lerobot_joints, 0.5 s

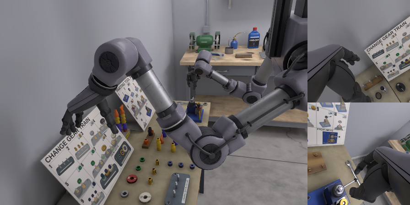R joints 8 17 118 -13 -105 50, 445 -421 200, 0 0 -100, 57 -82 0, 18, tips 15 23 125, 22 70 126, 5 43 74, -11 40 66, -27 37 59. L joints 54 27 96 28 -113 3, 593 425 437, 0 0 -100, -100 0 0, 96, tips 15 12 123, 26 -105 124, 5 -106 125, -16 -106 122, -40 -102 103. Torso joints 649. Base. Camera 272 868 759, 28 -85 -45, -96 -28 -8
{"right_j1.pos": 8.4, "right_j2.pos": 17.3, "right_j3.pos": 118.4, "right_j4.pos": -13.4, "right_j5.pos": -104.6, "right_j6.pos": 50.2, "right_grip.pos": 19, "right_thumb_x.pos": 14.7, "right_thumb_y.pos": 23.5, "right_thumb_z.pos": 124.6, "right_index_x.pos": 22.5, "right_index_y.pos": 69.6, "right_index_z.pos": 125.6, "right_middle_x.pos": 5.0, "right_middle_y.pos": 43.1, "right_middle_z.pos": 73.9, "right_ring_x.pos": -11.3, "right_ring_y.pos": 40.2, "right_ring_z.pos": 65.7, "right_little_x.pos": -27.0, "right_little_y.pos": 37.4, "right_little_z.pos": 59.1, "left_j1.pos": 54.1, "left_j2.pos": 26.9, "left_j3.pos": 96.3, "left_j4.pos": 28.0, "left_j5.pos": -112.7, "left_j6.pos": 3.1, "left_grip.pos": 100, "left_thumb_x.pos": 15.0, "left_thumb_y.pos": 12.0, "left_thumb_z.pos": 123.1, "left_index_x.pos": 25.9, "left_index_y.pos": -105.4, "left_index_z.pos": 124.4, "left_middle_x.pos": 5.0, "left_middle_y.pos": -106.2, "left_middle_z.pos": 125.3, "left_ring_x.pos": -16.1, "left_ring_y.pos": -106.4, "left_ring_z.pos": 121.7, "left_little_x.pos": -39.7, "left_little_y.pos": -102.0, "left_little_z.pos": 103.2, "t1.pos": 649.2, "forward.pos": 0.0, "left.pos": 0.0, "turn_left.pos": 0.0}

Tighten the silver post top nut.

{"done": true}
